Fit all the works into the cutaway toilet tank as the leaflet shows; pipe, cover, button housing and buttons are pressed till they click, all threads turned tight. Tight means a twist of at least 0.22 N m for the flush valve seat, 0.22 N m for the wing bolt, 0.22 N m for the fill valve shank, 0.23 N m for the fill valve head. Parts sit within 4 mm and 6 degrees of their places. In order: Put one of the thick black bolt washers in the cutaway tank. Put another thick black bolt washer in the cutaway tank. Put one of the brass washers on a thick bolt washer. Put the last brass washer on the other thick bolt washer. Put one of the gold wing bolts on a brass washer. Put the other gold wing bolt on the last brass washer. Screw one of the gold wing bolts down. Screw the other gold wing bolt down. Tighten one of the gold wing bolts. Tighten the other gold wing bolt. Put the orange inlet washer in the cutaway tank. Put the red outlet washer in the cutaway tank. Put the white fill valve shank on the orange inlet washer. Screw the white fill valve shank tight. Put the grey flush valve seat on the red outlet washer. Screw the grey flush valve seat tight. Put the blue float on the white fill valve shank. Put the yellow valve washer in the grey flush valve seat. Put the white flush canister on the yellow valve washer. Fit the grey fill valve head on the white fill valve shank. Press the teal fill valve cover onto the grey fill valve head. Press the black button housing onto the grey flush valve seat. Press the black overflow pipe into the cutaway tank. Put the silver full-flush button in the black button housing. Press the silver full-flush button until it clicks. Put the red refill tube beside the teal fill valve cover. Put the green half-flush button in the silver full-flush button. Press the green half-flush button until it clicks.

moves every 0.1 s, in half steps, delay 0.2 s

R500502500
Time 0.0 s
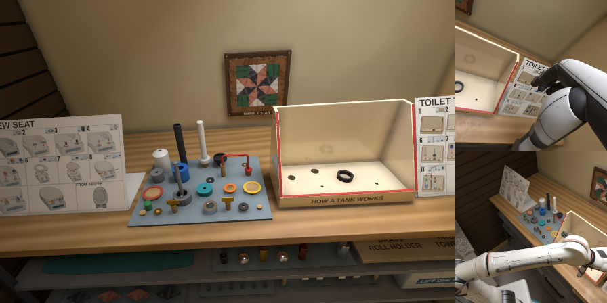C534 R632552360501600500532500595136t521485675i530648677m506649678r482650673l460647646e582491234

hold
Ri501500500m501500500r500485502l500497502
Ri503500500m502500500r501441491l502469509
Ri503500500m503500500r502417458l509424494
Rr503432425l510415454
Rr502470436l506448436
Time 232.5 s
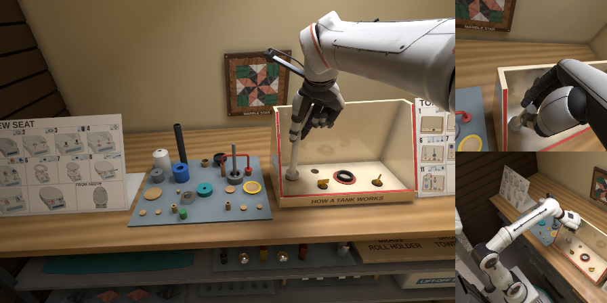C534 R545584398478597508568510572011t521552676i534581678m509588678r486557589l470556581e556523264

R498500496498596498500t502517495l500500498
R496500496498590498500t500508498i499496499m500496499r500500499
R498500496498570500500t499500500i500499500m499500500r500499502l500500502
R500502496496528500500t500499500i500501500m500501500
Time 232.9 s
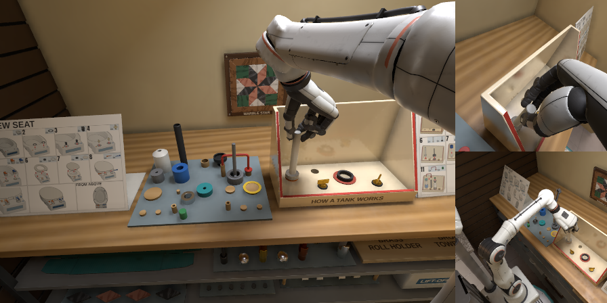C534 R545584399488597521598509516012t522552677i534582678m509588678r486558586l470557577e553522277

R502502498496480500500t500498499i500501499m500501499r500500502
R504502498498440502500t500498499i500502499m500502499
R506502500498412502500t500497500i500503500m500503500
R506500500500404502500t500497500i500503500m500504500
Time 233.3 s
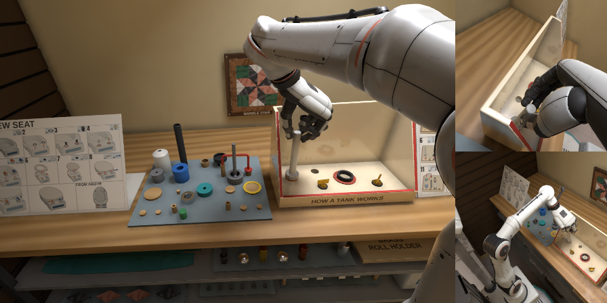C534 R545584399486597519597509522016t522549676i535584678m509590678r486557588l470557579e553522276

R504500502502410502500t500496500i500503500m500501500
R504500502504428502500t500504500i499495500m500495500r500500506l500499505
R504500502504450500500t500504500i499495500m500495500
R502500500504470500500i499495500m500495500
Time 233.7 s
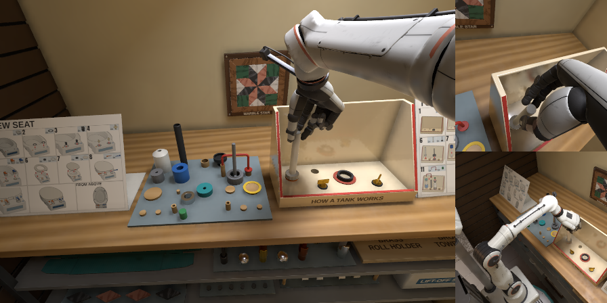C534 R545584398478597505565511575021t521547676i534587678m509592678r486557590l470556581e555522265

R502502500504484502500t500499500i500494500m500499500
R500502498502498502500t500505499i500497499m500498499r500500499
R500502498500516500500t501512497i499495498m500495498r500500496l501501496
R500502496500538500500t501516495i498495497m500493497
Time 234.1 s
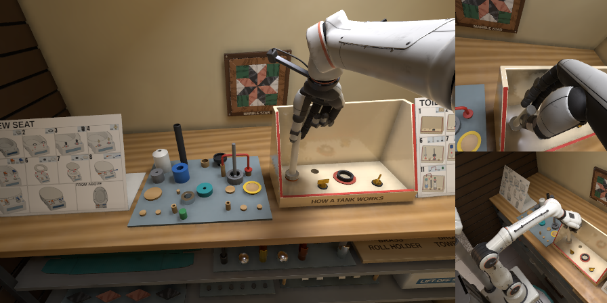C534 R545584398477597503554510584014t522549677i534581679m509588678r486557594l469556584e555523263

R500502496500560500500t501516495i498493498m499492497r500500496l501501496
R498502496500576498500t501514495i498493497r500500496l501501497
R498502496498590498500r499500496l501501497
R498502496498594500500t501509497i499495498m500494498r500500498
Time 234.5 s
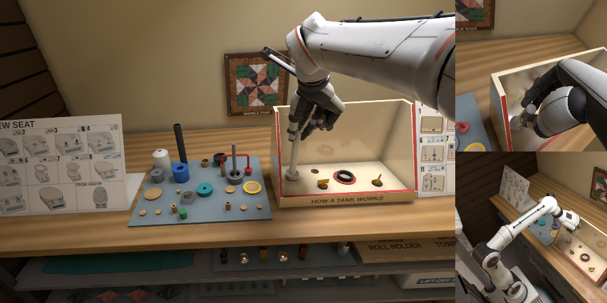C534 R545584398480597513583509555011t522552676i534582678m509588678r486557588l470557579e555522267

R498500496498580500500t500502500i500499500m500499500r500500502l500499501
R498500496498550498500t500499500i500501500m500501500l500499502
R500502496496500500500t500499500i500501500m500502500
R504502498496456500500t500498500i500502500m500502500l500500501
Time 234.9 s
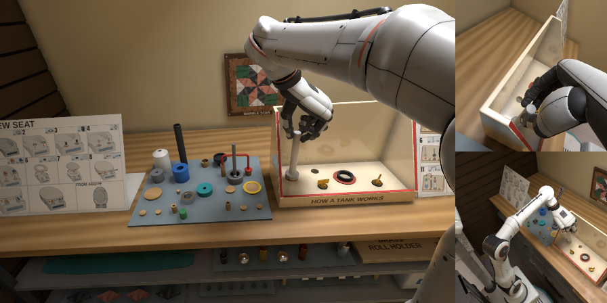C534 R545584399491597523600509502014t522551676i534583678m509589678r486557588l470557579e551523281

R506502500498420502500t500497500i499502500m500502500
R506502500500404502500t499497500i499503500m500502500
R506500500502408502500m500500499
R504498502504420502500t500502501i500496500m500496500r499500505l500499505
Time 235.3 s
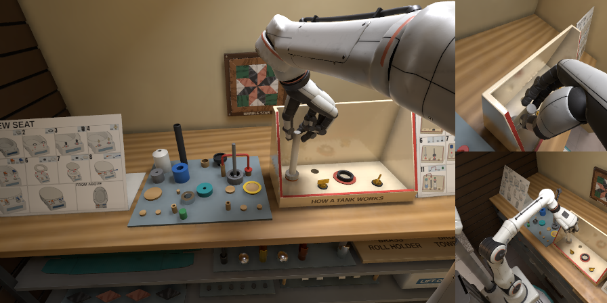C534 R545584398481597513587510549019t522548676i534586678m509592678r486557589l470557580e555522269

R502500502504440502500t500504500i500495500m500495500
R502498502504464500500t500504500i500494500m500495500
R502500500502480500500t500505500i500499500m501500500
R502502500502492502500t500506498i500497498m500497498r500500499l501500499
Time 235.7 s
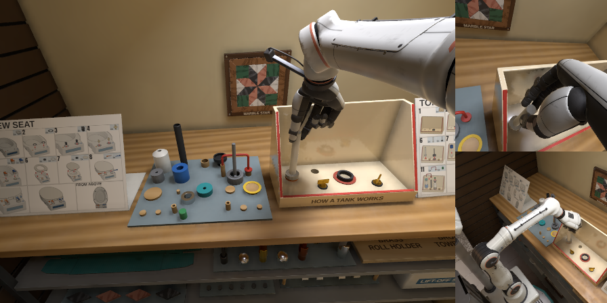C534 R545584398478597503557510582014t522549677i534583679m508588678r486557594l469556585e555523263

R500502498502510502500t500512496i499494497m500494497r500500496l501501496
R500502498502530500500
R500500498500550500500t501512496r500500496l501501496
R500500496500568500500t502514495i499494498m500492497r500500496l501501497
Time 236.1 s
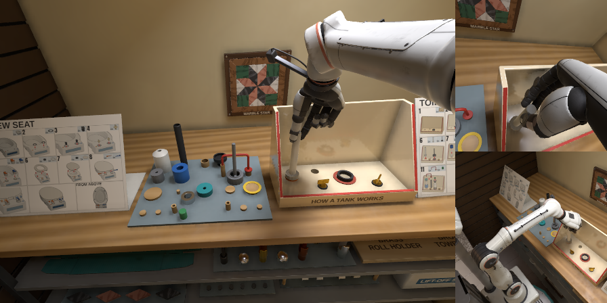C534 R545584398477597506562510578012t521551676i534581677m509588678r486557590l470557582e555523263

R498500496498586498500t502516495i498493498m499491497r500501496l501501497
R496500496498598498500t502513496i498494498m499492497r500500497l500500498
R496500496498586498500t500505499i499497499m500497499r500500501l500499500
R498500496498562500500t500499500i500500499m501500500r500500502l500499502
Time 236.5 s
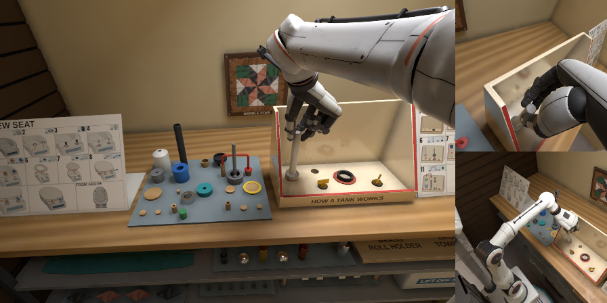C534 R545584399485597519596510528011t522552676i534582678m508588678r486557586l470558578e554522273

R500500496496518500500t500498500i500501500m500501500
R502502498496474500500t500498500i500501500m500502500r500500501
R506502498498434502500t500498500i500502500m500502500
R506502500500408502500t500497500m500503500
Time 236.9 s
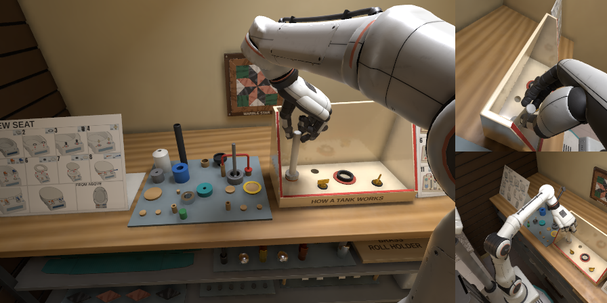C534 R545584399489597520599509511016t522550676i534584678m509590678r486557588l469557580e552523279

R506500501502404502500i500502500
R504500502502414502500t500499500i499500500m500499500r500500503l501499503
R504500502504434500500t500504500i499496500m500494499r500500505l501499505
R502500502504454500500m500494500
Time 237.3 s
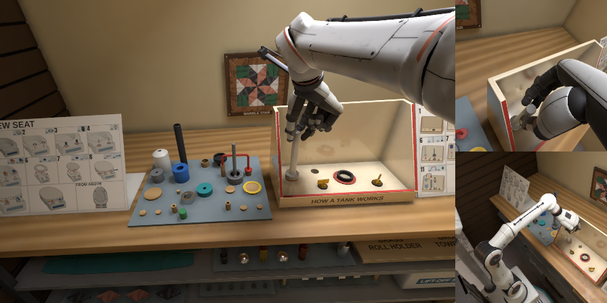C534 R545584398478597507572511569021t521547676i534586678m509593678r486557589l470556581e555522265

R502500500504472502500i500495500m500495500
R502500500502486502500t500500499i500500499m500499500
R500502498502504500500t500507498i499498499m500497498r500501499l500500499
R500502498502520500500t501513496i499495498m500494497r500500496l500500496
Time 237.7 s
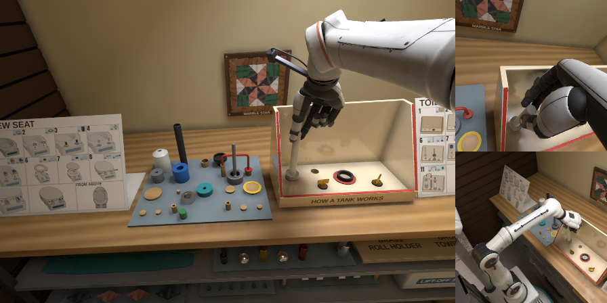C534 R545584398477597503553510584015t522549677i534583678m509588679r486557593l470556585e555523263

R500502496500542500500t501517495i499493498m500492497r500500496l501501496
R500502496500564500500r500500496l501501496
R498502496498580498500m499491496r500500496l501501496
R496502496498594498500i498493498r500501496
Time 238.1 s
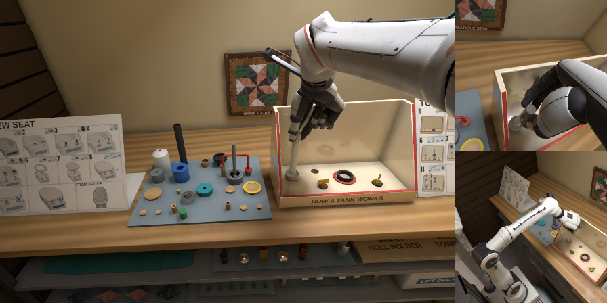C534 R545584398479597510576510565012t522552676i534582677m509588678r486557589l470556580e556522265

R496502496498592500500r500501496l500501497
R498502496498574500500r500501496l500501497
R498502496496550500500
R498502496496522500500r499501497l500501497
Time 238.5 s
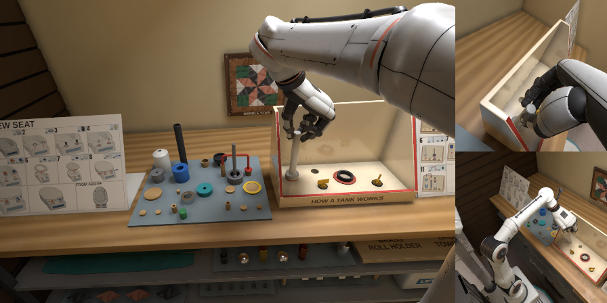C534 R545584399489597522599509507012t522552676i534582678m509588678r486558584l470558576e552523279

R500502496
Rr499502498l500501498
hold
R500502498500500500500
Ri498492497r500502499
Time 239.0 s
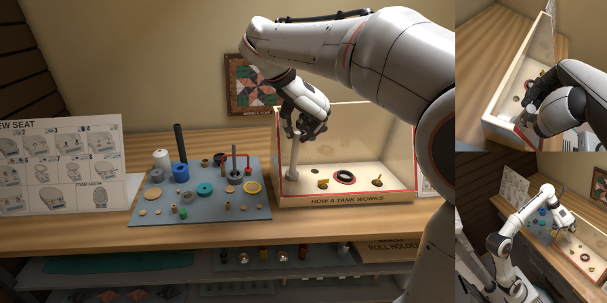C534 R545584399492597522600509497011t522552676i534582678m509588678r486559581l469559573e550523283

hold
hold
R500502498500500500500
hold
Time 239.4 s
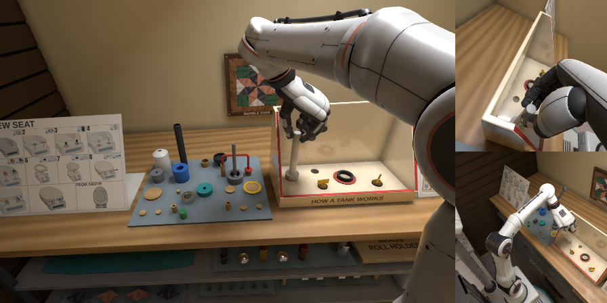C534 R545584399492597523600509496011t521552676i533582678m509588678r486561580l469559572e550523283

hold
hold
R500502500500500500500
hold
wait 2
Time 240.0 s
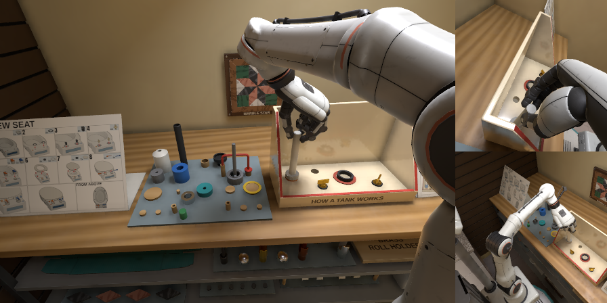C534 R545584399493597523600508496011t521552676i533582678m509588678r486561580l469559572e550523284

R502502496498500502500t502512496i499493498m500492497l499500500
R501500494498496504500t501505499i500497499m500497499
R502502496498476502500t499500500i500501500m500501500r501500500
R504502496500452500500t499499500m500501500
R504502498500424502500t499498500i499502500m500502500r499500500l501500500
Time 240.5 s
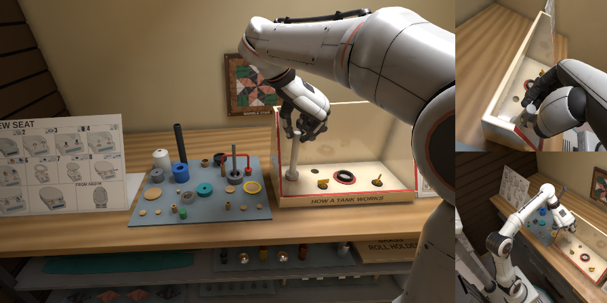C534 R545584399491597522600509499012t522552676i534583678m509588678r486561580l468559572e551523281

R504502500500404502500i499502500m500503500r499500500
R504500502502408502500t500498500m500503500
R504498502504418502500t500501500m500499500r500496511l502497509
R504498502504438502500t500504500i501500500m500496500r500496514l502496512
